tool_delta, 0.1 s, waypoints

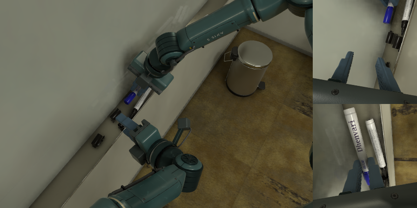R -33 710 504, -39 92 9, 77 37 -51, 14. L -58 653 354, -64 33 69, 29 94 -18, 42. Camera 765, 2 84 54, 100 -3 0

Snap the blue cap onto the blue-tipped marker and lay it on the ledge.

R505501504501500500494 L498499500500500500500
